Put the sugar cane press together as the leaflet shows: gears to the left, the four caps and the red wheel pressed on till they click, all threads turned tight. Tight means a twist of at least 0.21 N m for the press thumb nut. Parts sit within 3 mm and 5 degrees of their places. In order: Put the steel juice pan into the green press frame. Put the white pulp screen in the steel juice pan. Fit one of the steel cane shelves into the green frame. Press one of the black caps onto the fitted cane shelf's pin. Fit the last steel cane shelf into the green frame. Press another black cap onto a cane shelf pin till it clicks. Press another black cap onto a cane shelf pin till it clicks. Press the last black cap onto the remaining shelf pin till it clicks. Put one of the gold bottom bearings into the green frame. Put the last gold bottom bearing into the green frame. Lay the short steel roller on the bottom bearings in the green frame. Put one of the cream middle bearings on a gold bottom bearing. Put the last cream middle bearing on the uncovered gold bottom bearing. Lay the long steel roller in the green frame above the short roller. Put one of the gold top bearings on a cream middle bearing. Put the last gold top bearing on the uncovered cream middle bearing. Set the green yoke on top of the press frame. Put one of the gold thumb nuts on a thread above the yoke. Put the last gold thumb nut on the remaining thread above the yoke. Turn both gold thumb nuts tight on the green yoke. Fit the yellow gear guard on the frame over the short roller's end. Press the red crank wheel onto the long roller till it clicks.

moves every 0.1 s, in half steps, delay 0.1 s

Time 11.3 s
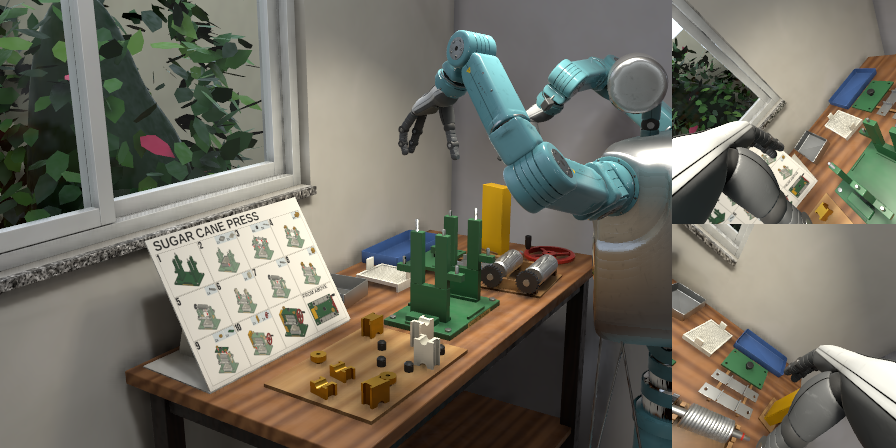C515 R611587707500600500432500573096t515488623i521606624m504606625e676543744 L544566621500600500568500426096t515512623i521394624m504394625e580567555

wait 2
R500502500e500496500 L500502500e498500498
Re500492500 Le498498496
R500502500e502488500 Le499496494
Re502484500 L500502502e501492492
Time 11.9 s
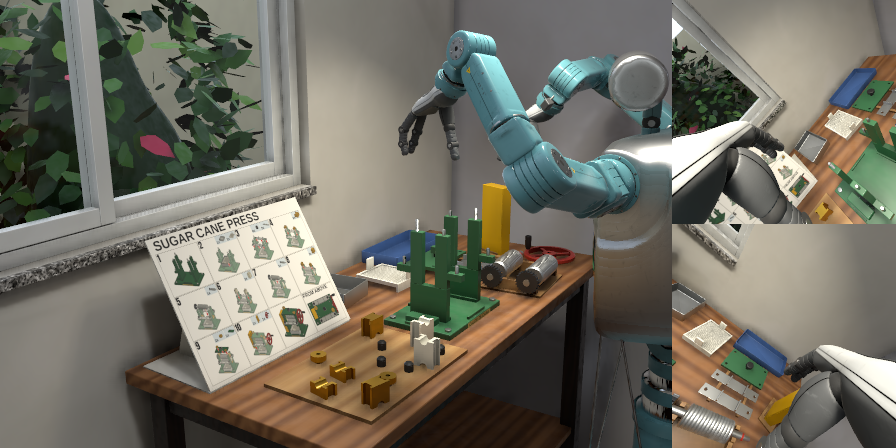C515 R611587707500600500432500573096t515488623i521606624m504606625e676542744 L544566621500600500568500426096t515512623i521394624m504394625e580567555

Re502482498 Le505486488
Re502480498 Le514478483
Re502478498 Le518470482
Re502476498 Le522464478
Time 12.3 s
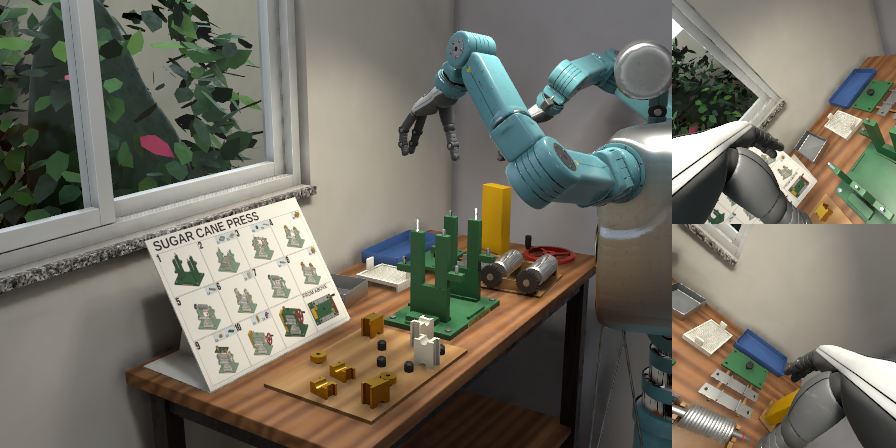C515 R611587707500600500432500573096t515488623i521606624m504606625e676538743 L544566621500600500568500426096t515512623i521394624m504394625e581564552

Re500476498 Le524460478
Re500476498 Le524460480
Re500478496 Le522462482
R500500500e500480498 L500500500e517466486
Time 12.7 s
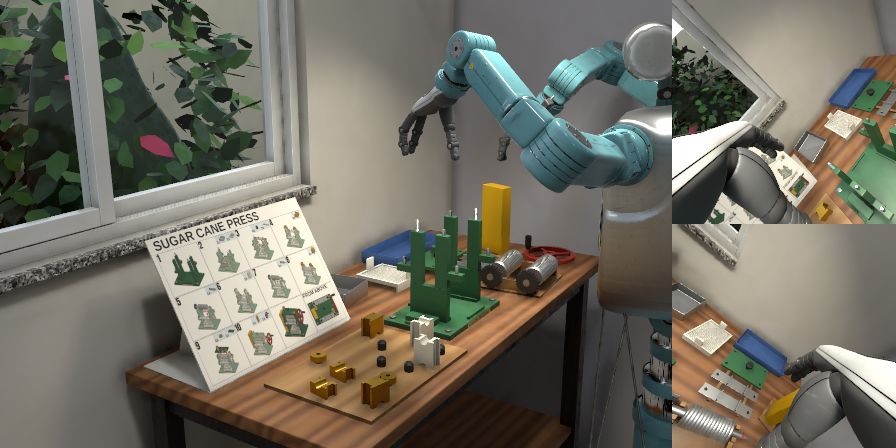C515 R611587707500600500432500573096t515488623i521606624m504606625e677532743 L544566621500600500568500426096t515512623i521394624m504394625e586556548

Re500482498 L500498498e513470487
Re500484498 Le511474489
R500498500
R500498500e500492498 Le504488496
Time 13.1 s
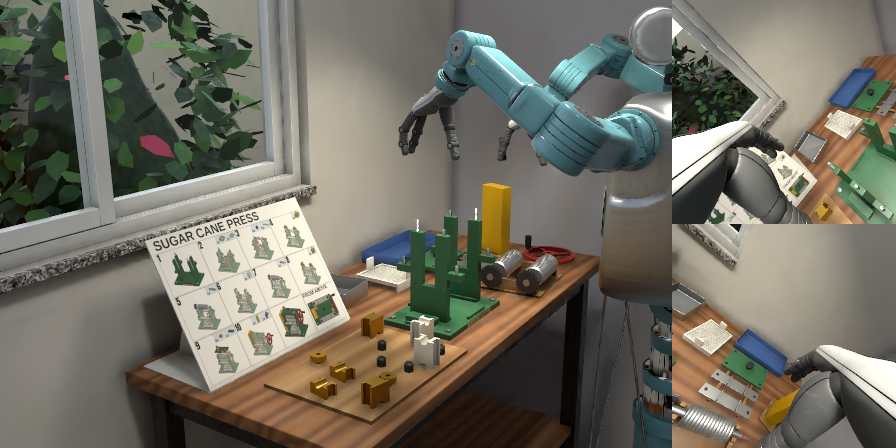C515 R611587707500600500432500573096t515488623i521606624m504606625e677528742 L544566621500600500568500426096t515512623i521394624m504394625e590549545

hold
hold
hold
hold
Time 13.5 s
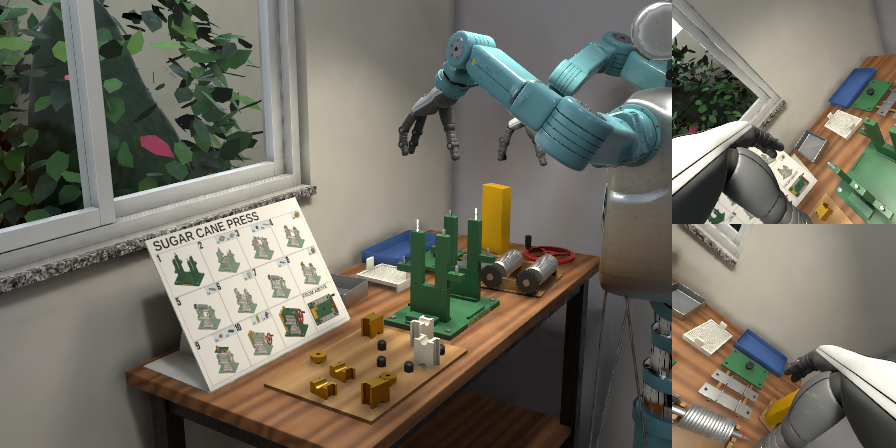C515 R611587707500600500432500573096t515488623i521606624m504606625e677528742 L544566621500600500568500426096t515512623i521394624m504394625e590548544

hold
L500498500 B500506502
B499517507
B499529512
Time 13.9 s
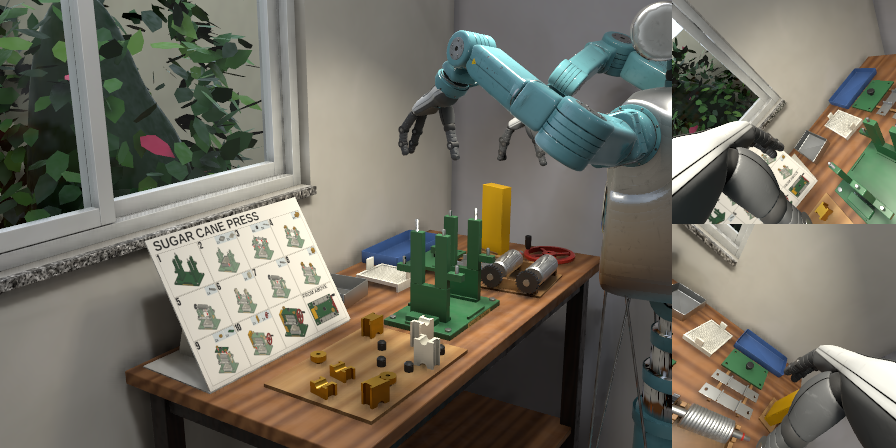C515 R610587706500600500432500573096t515488623i521606624m504606625e676528742 L544566621500600500568500427096t515512623i521394624m504394625e589548544

B498541516
B498550519
B497557522
B497561524
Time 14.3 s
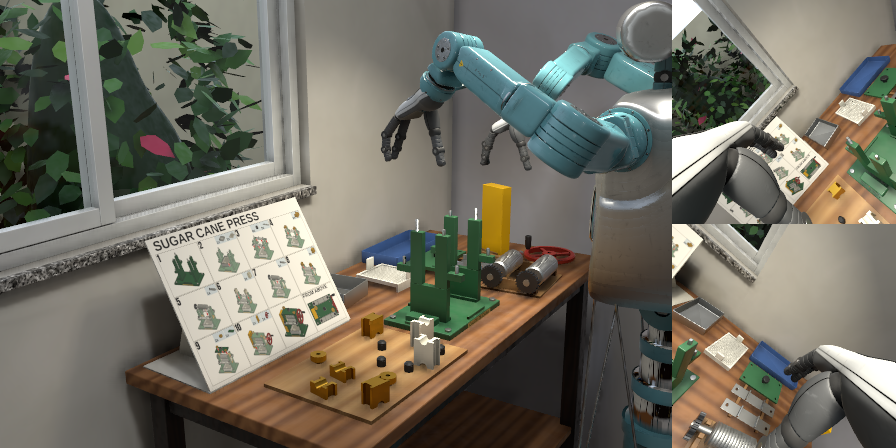C515 R595587690500600500429500570096t515488623i521606624m504606625e659528729 L533566602500600500571500430096t515512623i521394624m504394625e582548527

B496562525
B496560524
B497555522
B498549520
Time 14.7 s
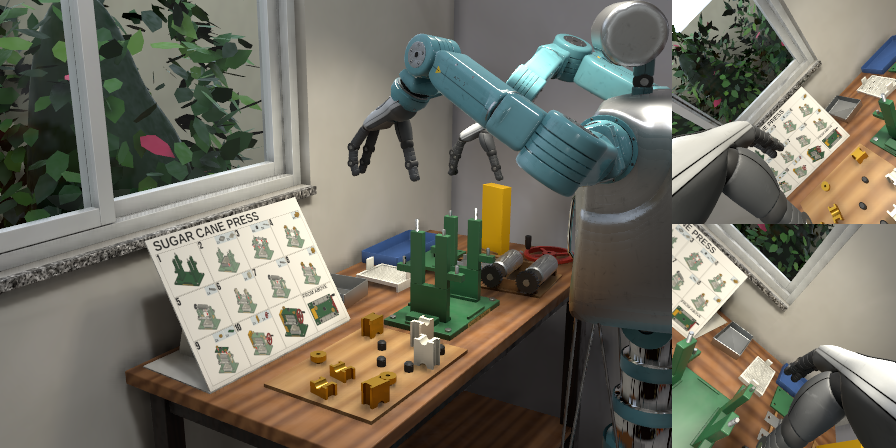C515 R572587663500600500424500564096t515488623i521606624m504606625e633527707 L517566570500600500576500435096t515512623i521394624m504394625e572548500

B498540516
B499529512
B499517507
hold
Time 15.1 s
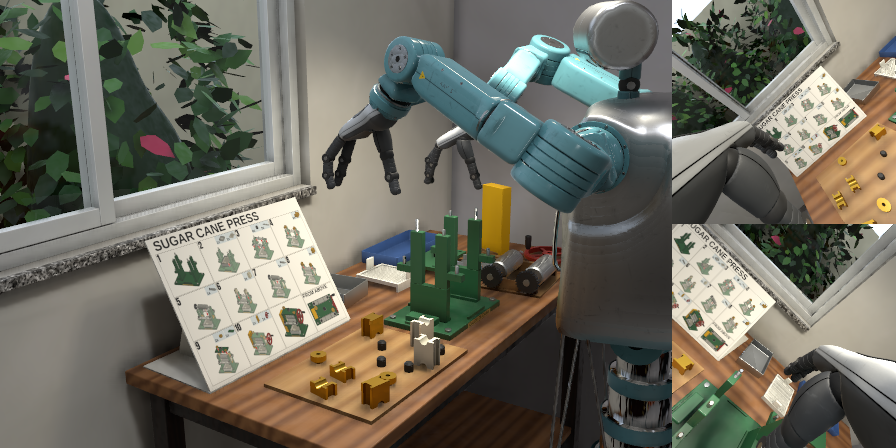C515 R558587644500600500420500560096t515488623i521606624m504606625e617527691 L507566548500600500580500439096t515512623i521394624m504394625e566548481

hold
hold
hold
hold
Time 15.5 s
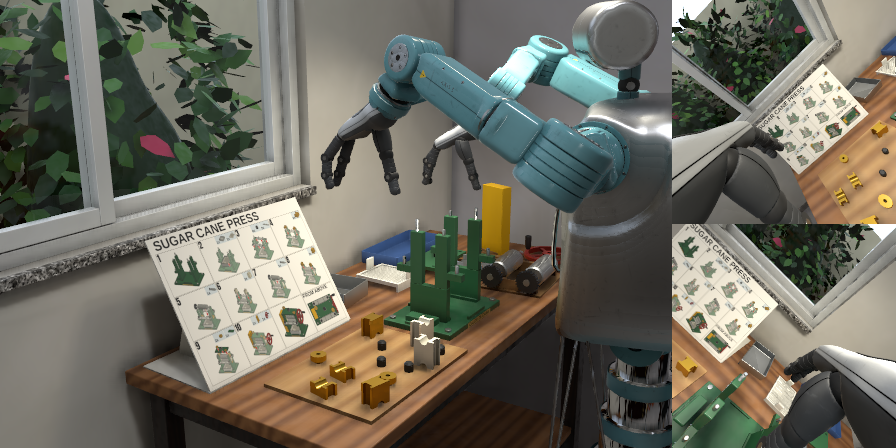C515 R558587643500600500420500560096t515488623i521606624m504606625e616527690 L507566547500600500580500440096t515512623i521394624m504394625e566548479

hold
hold
hold
hold
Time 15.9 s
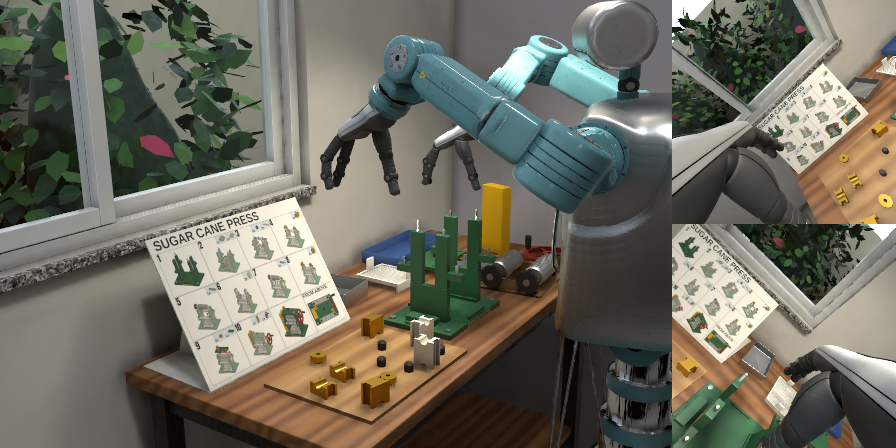C515 R557587643500600500420500560096t515488623i521606624m504606625e616527689 L507566547500600500580500440096t515512623i521394624m504394625e566548479

R492510523t500504501i500497501m500496500 L500516526500500498500t500497501i500503501m500504500
R485520553498502498500t500509501i500491501m500491500 L499534556502498496500t500491501i500509501m500509500
R475530576496502496500t500510501i500489501m500488500 L497550580502498496500t500488501i500511501m500512500
R466538583495502493500t500513500i500488500m500488500 L498558592503498494500t500489500i500512500m500512500
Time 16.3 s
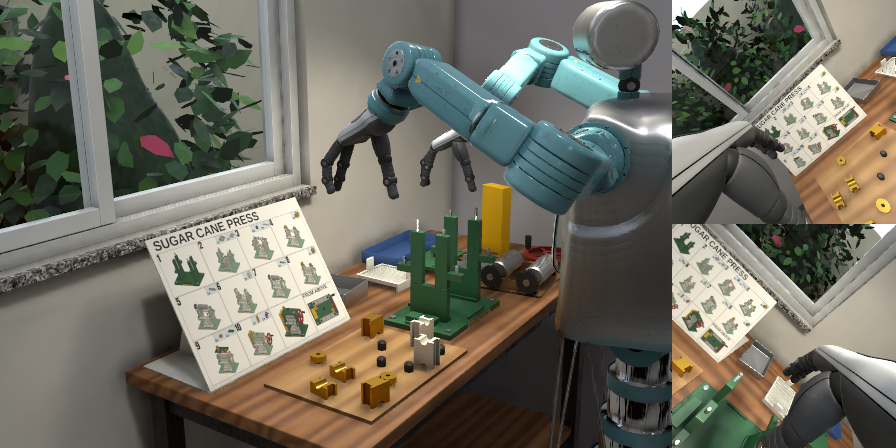C515 R556589648501600500420501561094t515492624i521601625m504602625e617530693 L507570552502600501580499440095t515509624i521399625m504398625e562548481

R464546585495502493500t500512500i500489500m500488500 L499562596505498492500t500489500i500511500m500512500
R462550583494502495500t500512500i500489500m500488500e513540529 L499560596505498494500t500488500i500511500m500512500
R465556579496502496500t500513500i500489500m500488500e508538523 L499560596505498494500t500486500i500511500m500512500
R469562575496502496500t500512500i500489500m500488500e505538516 L499560596503498494500t500488500i500511500m500512500
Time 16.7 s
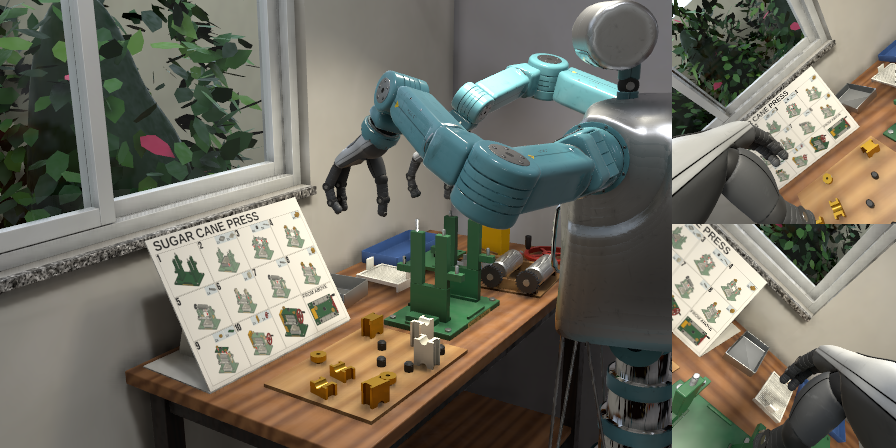C515 R549598666506600495421507561064t515507624i521586626m504587625e621538700 L507582573506600503581497441065t515494624i521414626m504414625e545556491

R473570572496502496500t500511500i500488500m500488500 L499562596503498492500t500489500i500512500m500512500
R479574570496502496500t500509500i500489500m500489500 L499560596505498492500t500491500i500507500m500505500
R490578567496502496500t500507500i500494500m500495500 L499560596505498494500t500498500i500506500m500505500
R496578566496502498500t500503500i500496500m500497500 L497562596505498494500t500497500m500504500e464546583
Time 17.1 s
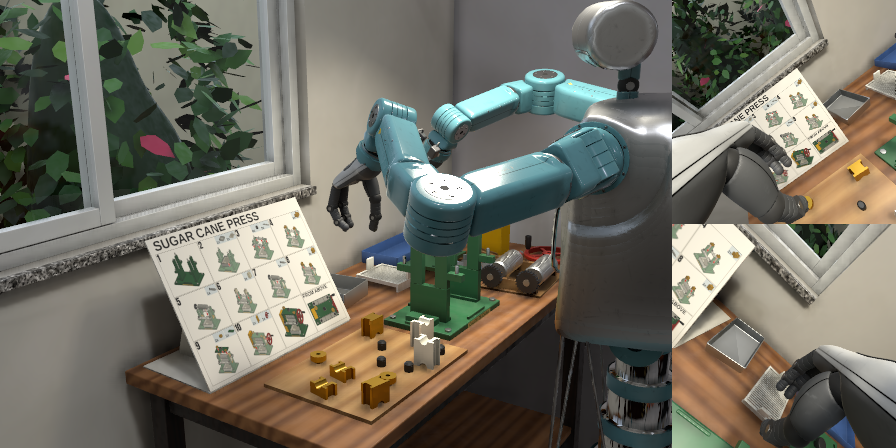C515 R543613681510599492423513562036t515521624i521572626m504572625e622548704 L507596594512599506582493443037t515480625i521427626m504427625e531570508

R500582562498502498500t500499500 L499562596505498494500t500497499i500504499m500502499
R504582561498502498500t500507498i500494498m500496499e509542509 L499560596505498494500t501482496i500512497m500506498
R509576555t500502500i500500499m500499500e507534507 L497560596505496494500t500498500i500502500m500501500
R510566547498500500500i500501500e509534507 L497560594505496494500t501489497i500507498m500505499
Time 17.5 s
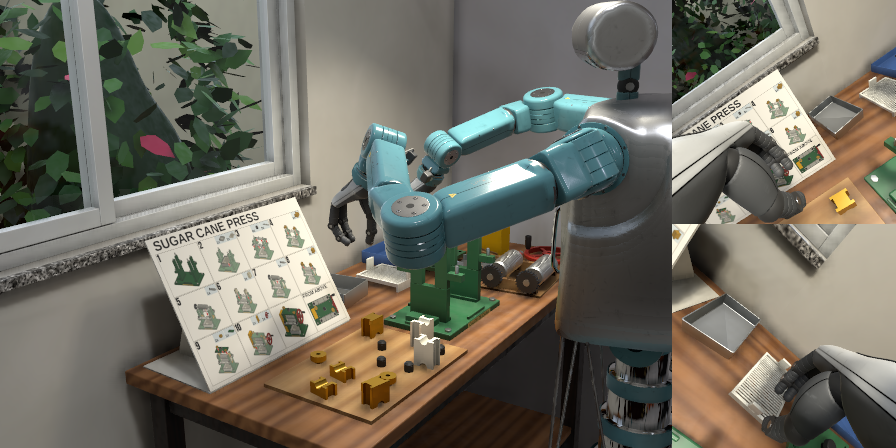C515 R543630695512599490424516563028t515524624i521567625m504568625e623558706 L507609615517598508582491444026t515473623i521434625m504431624e525581527

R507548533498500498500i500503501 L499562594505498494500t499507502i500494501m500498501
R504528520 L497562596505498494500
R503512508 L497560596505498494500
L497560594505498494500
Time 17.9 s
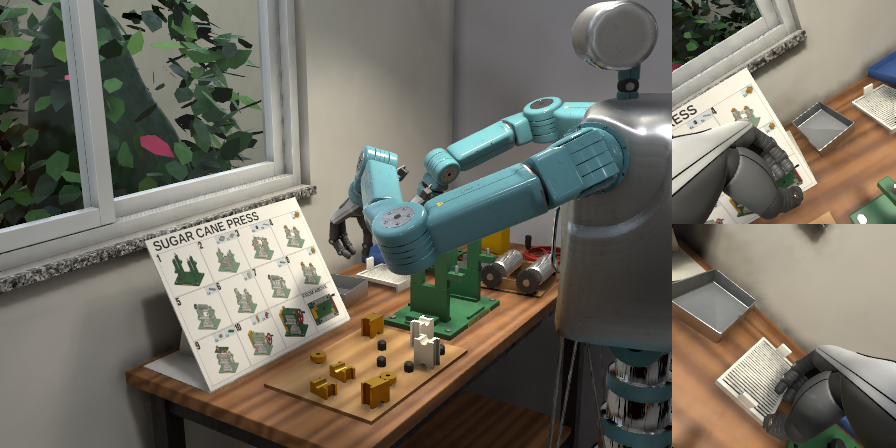C515 R545642703514598489424518563028t515526624i521568625m504568625e625564707 L507624638523597511583487445026t515473624i521432625m504431625e525591550

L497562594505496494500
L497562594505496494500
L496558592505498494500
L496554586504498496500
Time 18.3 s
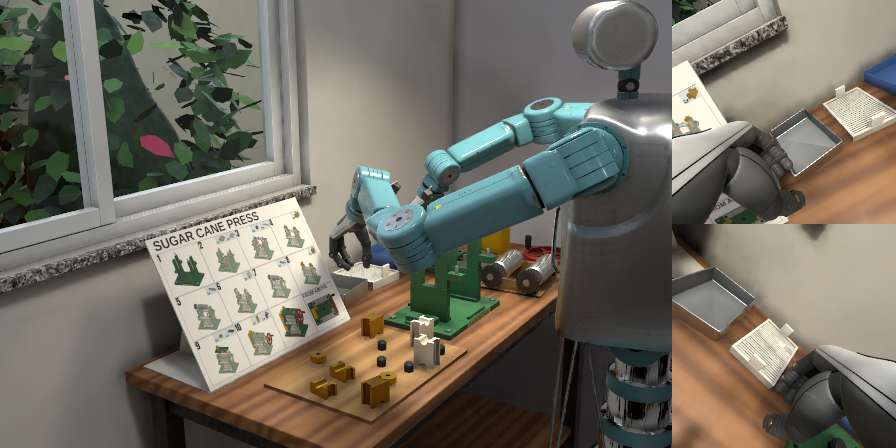C515 R545642703514598489424518563028t515525624i521568625m504568625e625564707 L507635657527595514583484446029t515475625i521431625m504431625e529594565

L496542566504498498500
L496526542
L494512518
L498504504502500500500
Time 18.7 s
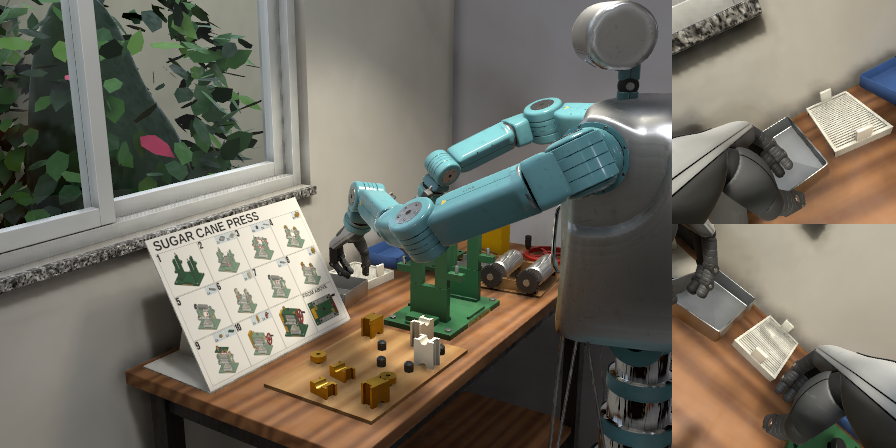C515 R545642703513598489424518563028t515525624i521568625m504568625e625564707 L507644671529594516583483447029t515475625i521431625m504431625e535595580

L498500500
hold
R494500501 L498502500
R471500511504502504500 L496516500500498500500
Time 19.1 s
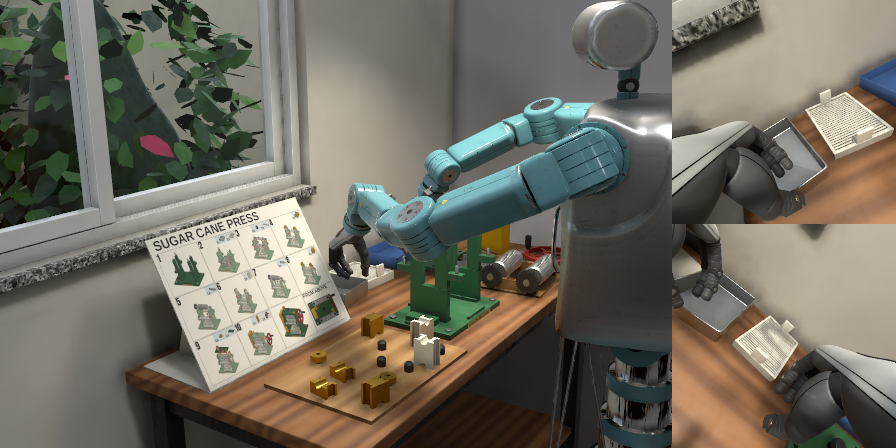C515 R545642703513598489424518563028t515525624i521568625m504568625e625564707 L507645672529594516583483447029t515475625i521431625m504431625e535595581

R442502521509502511500 L494532499
R419502529513502515500 L496542500
R411502532515502515500 L498542500t500496500i500501500m500502500
R427502527511502513500 L500534500t500493500i500504500m500505500
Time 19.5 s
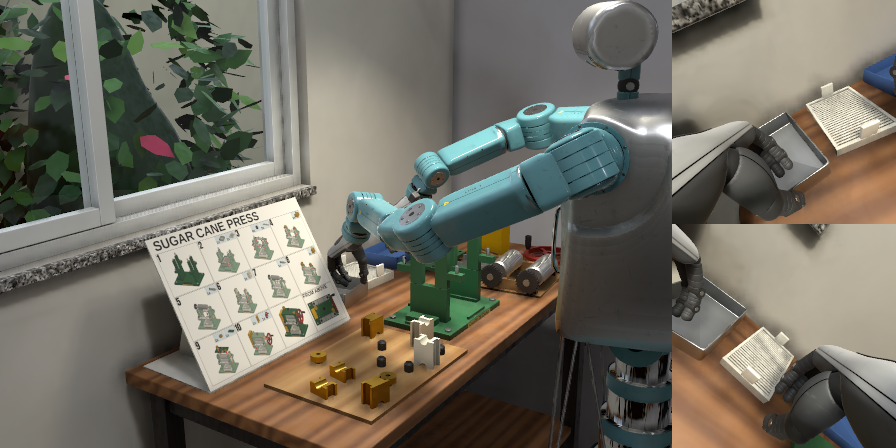C515 R531642708506600495424508565028t515525624i521568625m504568625e615569699 L506652672529594516583483447029t515475625i521431625m504431625e538597582

R450500518509502511500 L500524500
R475500510 L502512500t500494500i500504500m500505500
R492500503 Lt500495500i500504500m500505500
L500500500t500495500i500504500m500505500
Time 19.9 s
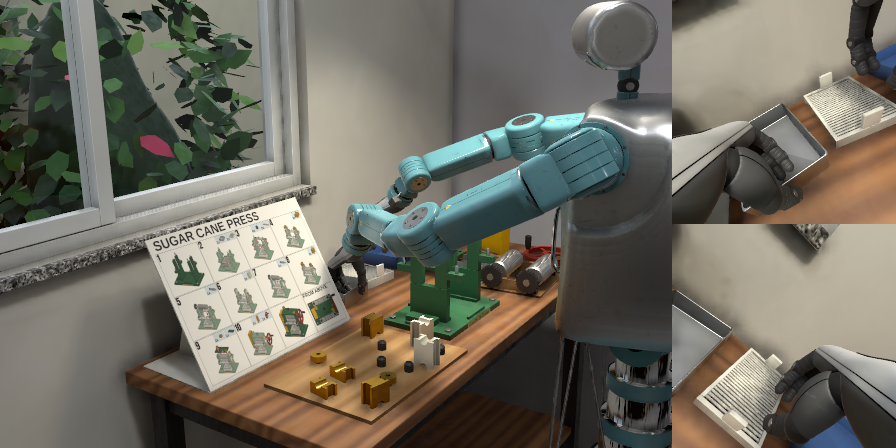C515 R522642712500600500425500566028t515525624i521568625m504568625e610572694 L506656672529594516583483447018t515468625i521435625m504436625e539598583

Lt500495500i500504500m500505500
Lt500495500i500504500m500505500
Lt500500499i500504500m500505500
Li500504500m500505500
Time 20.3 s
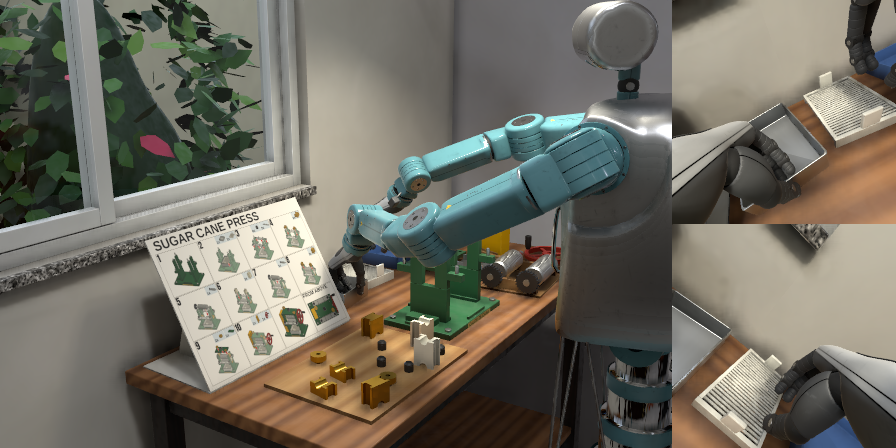C515 R522642712500600500425500566028t515525624i521568625m504568625e610572694 L506656672529594517583483447007t515463625i521440625m504442625e539598583

Li500504500m500505500
Lt500501500i500504500m500504500
Lt500501500i500504500m500500499
Li500505500m500499499
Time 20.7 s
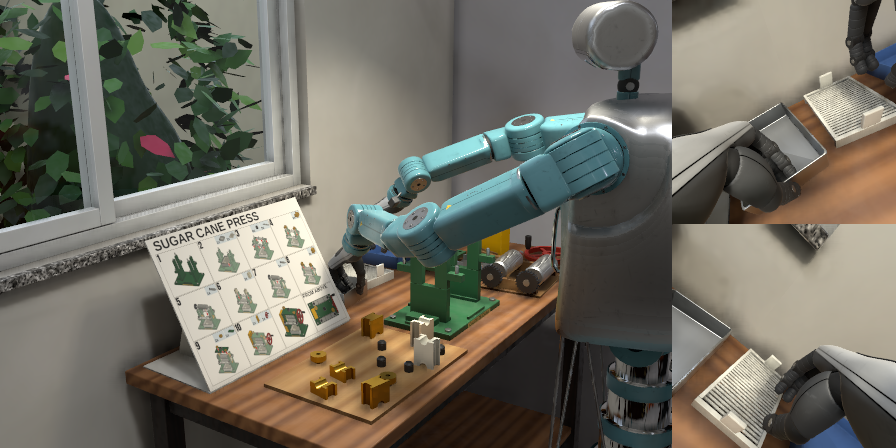C515 R522642712500600500425500566028t515525624i521568625m504568625e610572694 L506656672529594517583483447003t515464624i521445625m504447626e539598583

Lt501492498i500505498m500504498
Lt503474489i499515492m501511495
Lt506460477i498524485m501516492
Lt507458473i497526483m501516491
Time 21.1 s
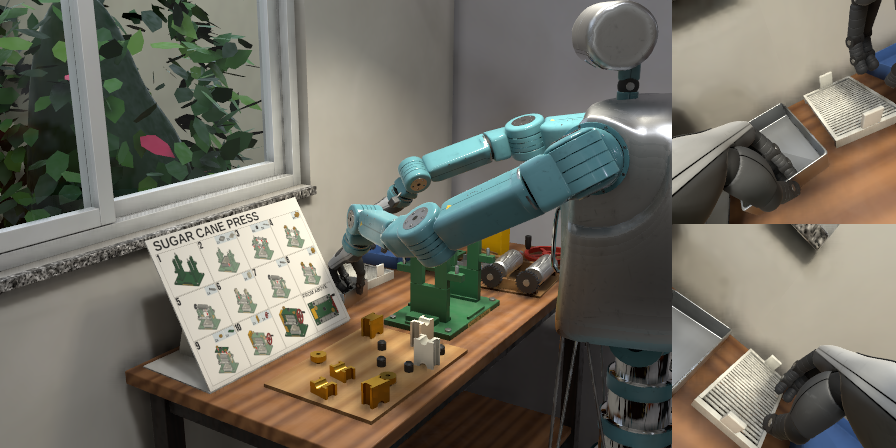C515 R522642712500600500425500566028t515525624i521568625m504568625e610572694 L506656672529594517583483447000t515462623i523450624m505449624e539598583

Li496525484
Lm501516491
L498496500500498500500t507459474
L500476498503494506500
L502452498509492515500e481498466
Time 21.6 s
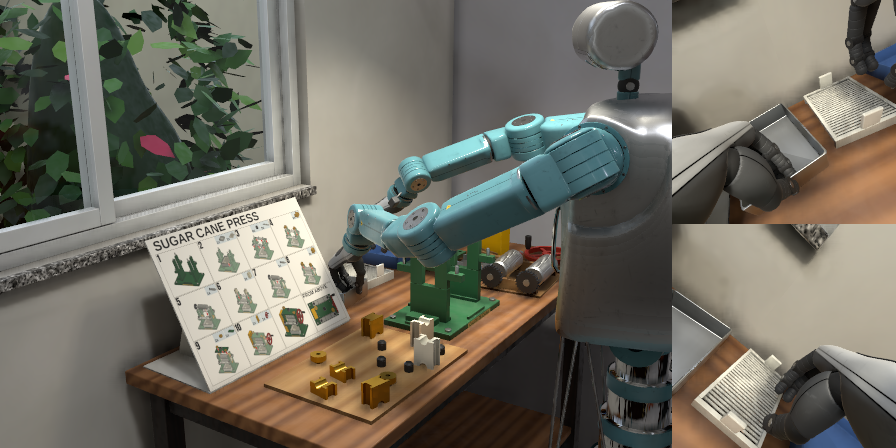C515 R522642712500600500425500566028t515525624i521568625m504568625e610572694 L506656672529594517584484448000t515461623i521450624m504449624e539598583

L504434496512488521500e478496460
L506426497512486523500
L506440499508490517500
L508452499507496511500t506463477i498529483m501518489
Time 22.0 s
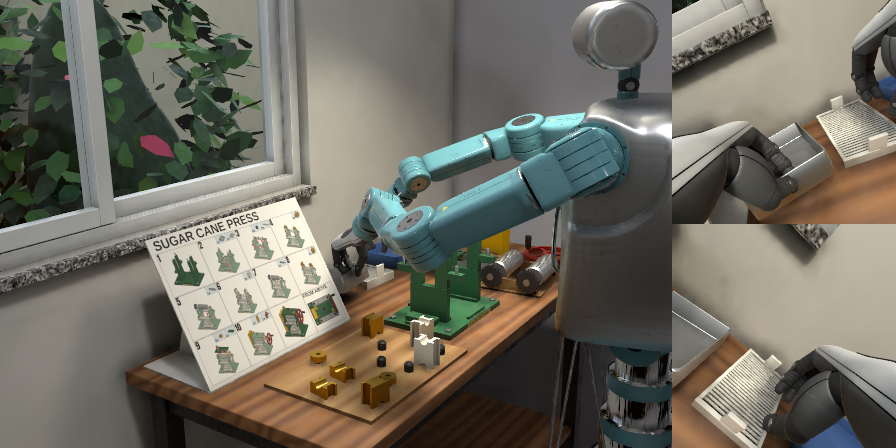C515 R522642712500600500425500566028t515525624i521568625m504568625e610572693 L506643672513596526589500454000t515459622i521447625m504449625e535598575

L524446496504502504500i497530481m501519488
L545436492500508502500
L569440490500510500500
L589454488500510500500
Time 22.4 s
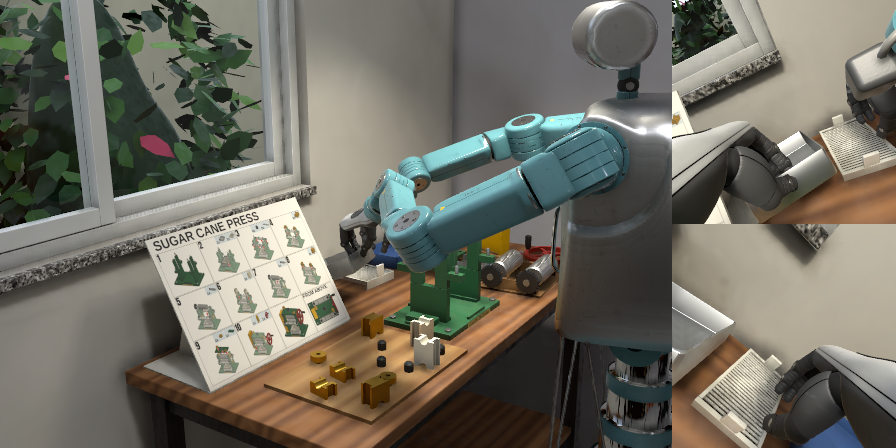C515 R522642712500600500425500566028t515525624i521568625m504568625e610572693 L512631671509595529589506454000t516458622i521447625m505448626e533597573

L596476483500510500500e501506490
L592496480500510500500e503512492
L572506485498508498500e507514495
L547508490t505465478m501519487e508512499
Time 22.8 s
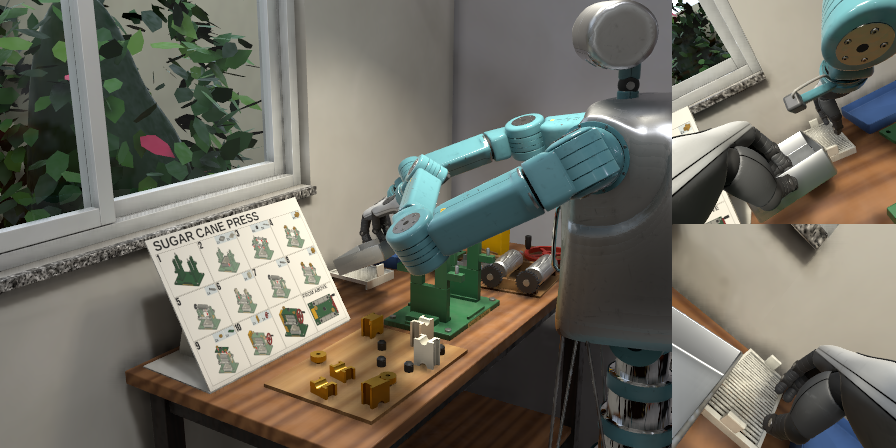C515 R522642712500600500425500566028t515525624i521568625m504568625e610572693 L531625667510595529585506448000t516458622i521447625m505448626e533598570

L522504496500502500500e504506498
hold
hold
L500498500
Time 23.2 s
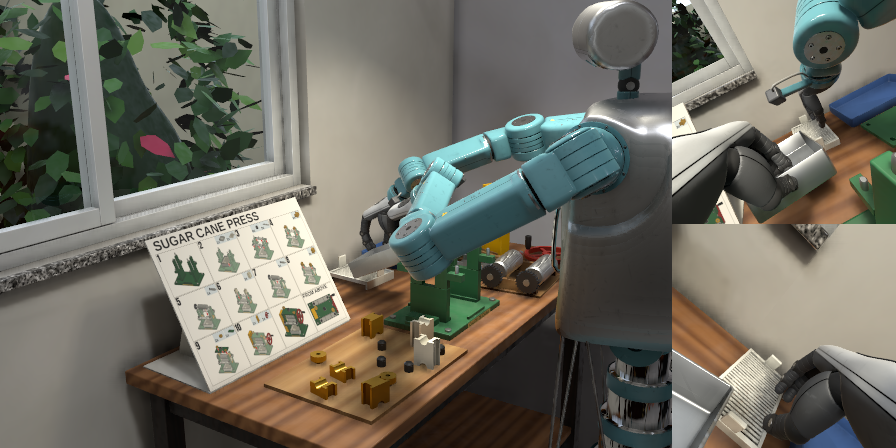C515 R522642712500600500425500566028t515525624i521568625m504568625e610572693 L537627666512595528584505446000t516458622i521447625m504449625e534600570

L504498496
L524502482500504502500
L545506466498506504500t504465479m502520487
L563508454497506506500
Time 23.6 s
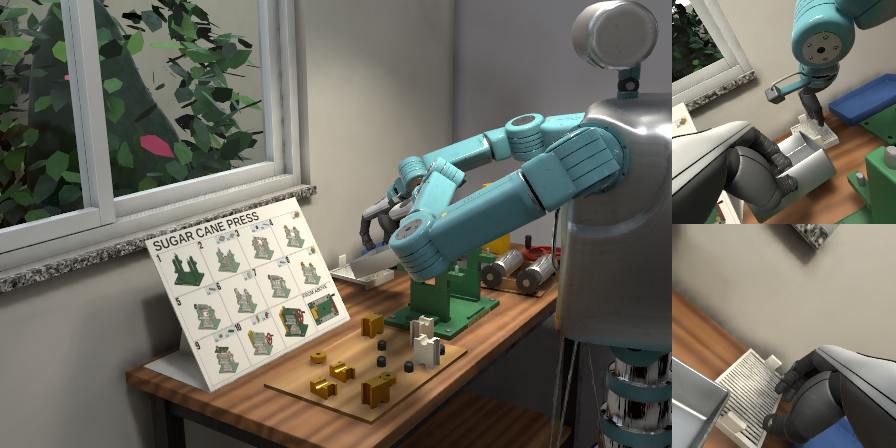C515 R522642712500600500425500566028t515525624i521568625m504568625e610572693 L539627664512595527584505445000t516458622i521447625m504449625e534601569

L571508448495506506500e506516480
L575508447493506505500e505514488
L573504448493504505500e510516497
L571502450493502505500e514518503
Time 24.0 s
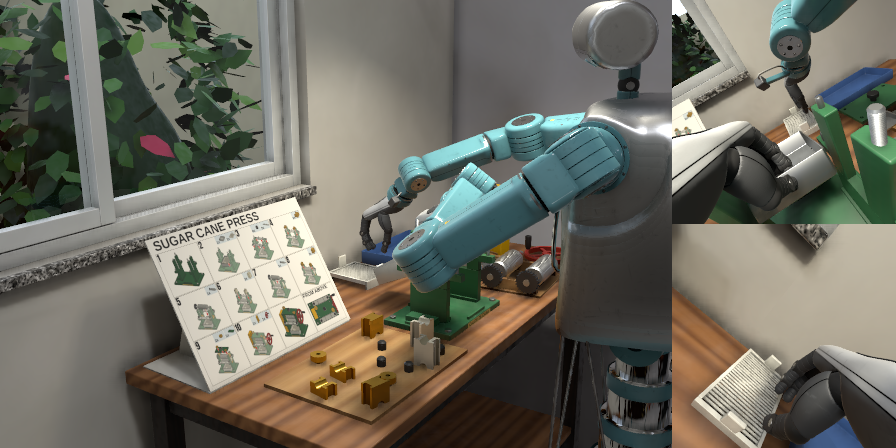C515 R522642712500600500425500566028t515525624i521568625m504568625e610572693 L554629654509597524581507442000t516458622i521447625m504449625e535604565

L571502452494502503500e517516512
L562504460494502503500
L547506468494500503500m502521486
L528516482
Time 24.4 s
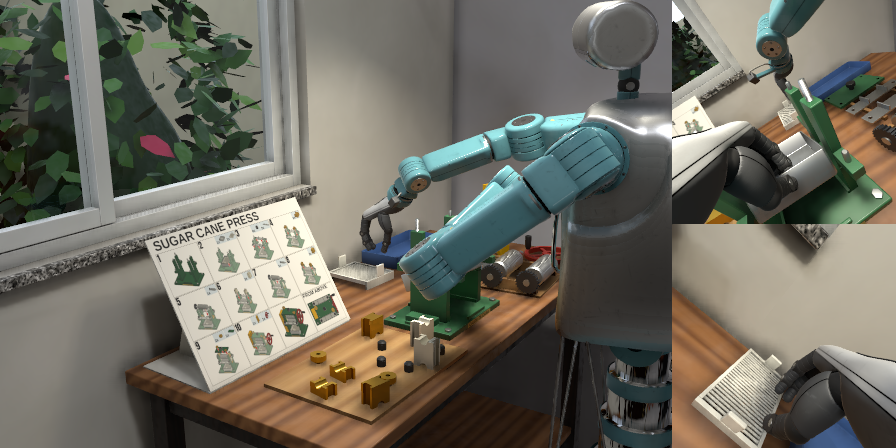C515 R522642712500600500425500566028t515525624i521568625m504568625e610572693 L568630643507598520580507440000t516458622i521447625m504449625e539608566

L511524493
L502518498
Lt504466480m502521485
hold
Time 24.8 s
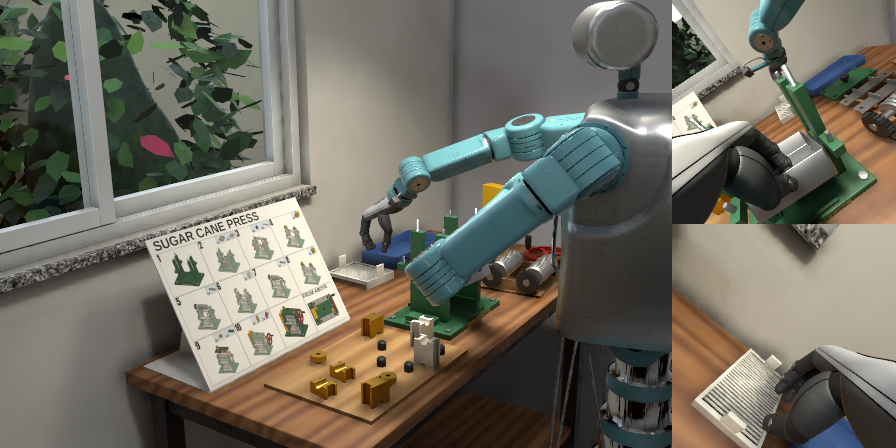C515 R522642712500600500425500566028t515525624i521568625m504568625e610572693 L572633641506598518580506440000t516458622i521447625m504449625e541611566

hold
R500506480 L498508500500502502500
R500512458e494494495 L498516500500502504500
R502518452 L500518500
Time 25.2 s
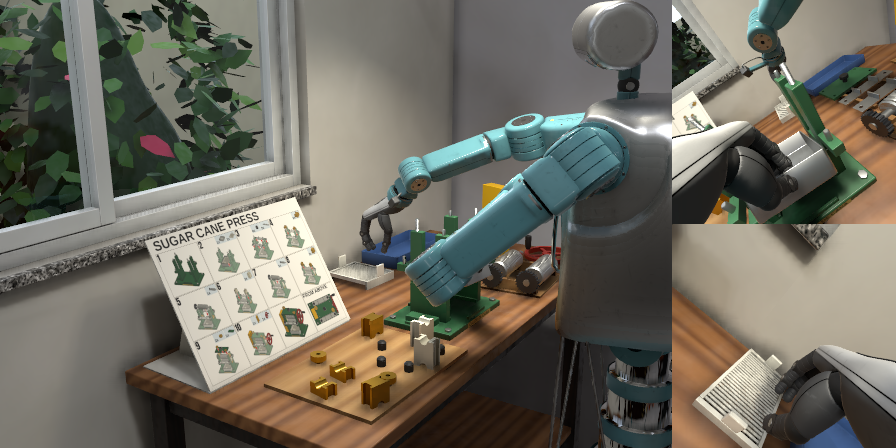C515 R522643709500600500425500566028t515525624i521568625m504568625e610572693 L571635641505598518579507439000t516458622i521447625m504449625e541611565

R504520460 L500514500
R504526478 L500508502
R501530492t500504500i500497500m500497500 L500502502500502500500
R500528500t500506500i500495500m500495500 L502500500502506500500
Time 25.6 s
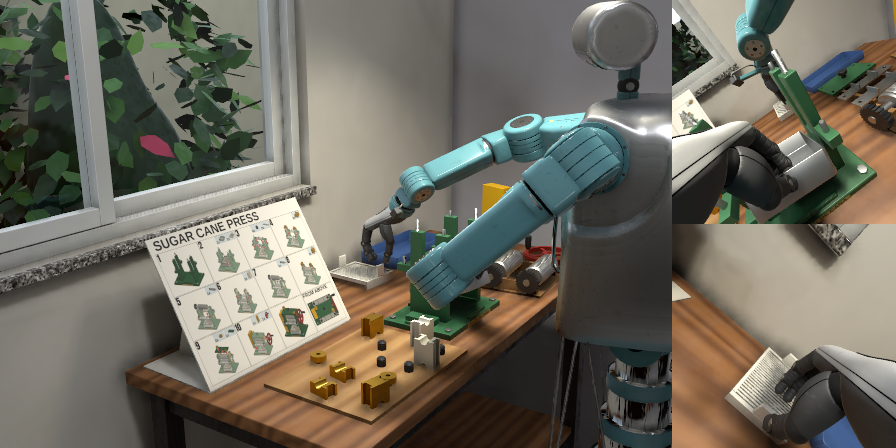C515 R522647702500600500425500566028t515525624i521568625m504568625e609573692 L571638641505598518579507440000t516458622i521447625m504449625e541612565

R500524500500498500500i500495500m500495500 L500500500502510500500t503466480m502522484
R500514500t500505500i500495500m500495500 L498504500504506496500
Rt500505500i500495500m500495500 L494510499507498495500e496498480
R500500500i500495500m500495500 L496522498506494497500e502504480
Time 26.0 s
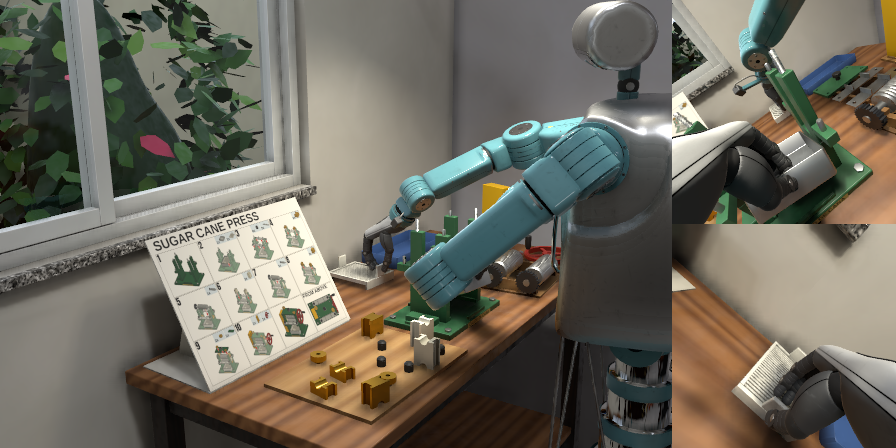C515 R522652702500600500424500565015t515532625i521562625m504562625e609576690 L571639641507598520577507436000t516458622i521447625m504449625e540611561

Rt500505500i500495500m500495500 L498536498504494496500e508512481
Rt500505500i500495500m500495500 L498544500500494498500e509514485
Rt500505500i500494500m500495500 L494546501e509512489
Rt500500499i500494500m500494500 L496536502500496500500i497528483e507508491
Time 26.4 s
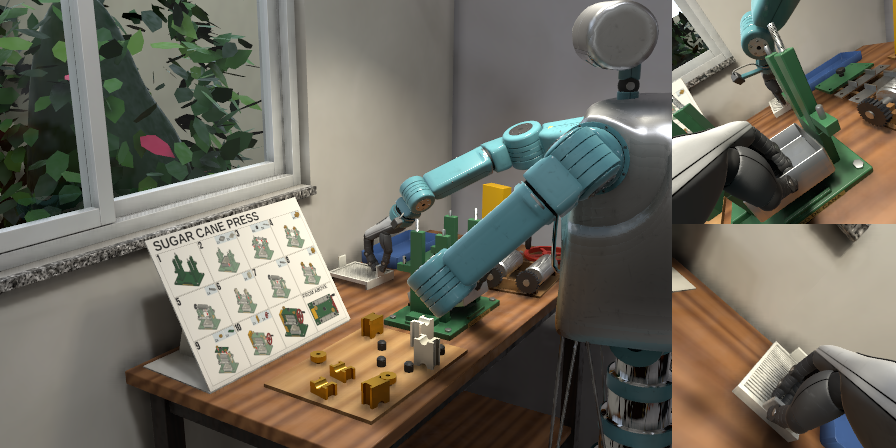C515 R522652702500600500424500565005t515537625i521557626m504556626e609576690 L571645641509597522579507439000t515459622i521448624m504449625e541613558

Rt501509497i500494498m500496498 L498524500
Rt503528488i499484492m500492495 L502518498500498498500
Rt506544475i498475485m501488492 L502518496
Rt507546470i497472482m501485491 L500510496500500498500
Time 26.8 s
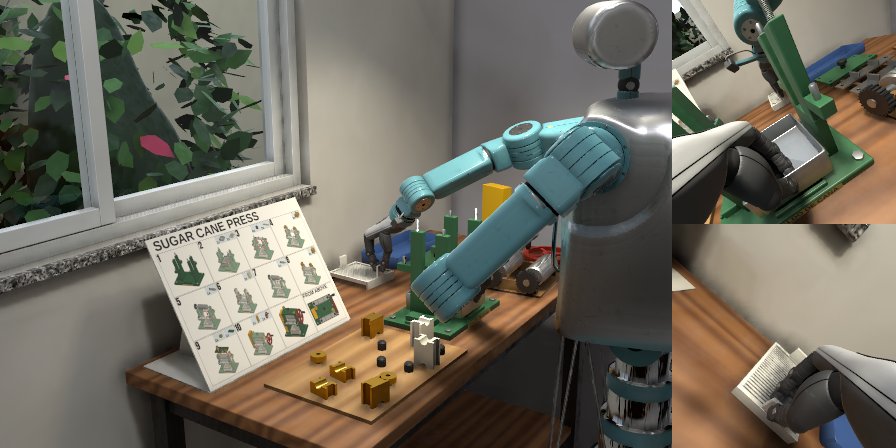C515 R522652702500600500424500565001t516537624i522553625m504554625e609576690 L570651641509597522580506441000t515460623i521449624m504449625e543615557

Rt507545471i496471483m501484491 L500502498
Ri497471482 Lt504463479i498525485m502522484
hold
Lt502471485i498520489m501517488
Lt501489496i500507497m501506497
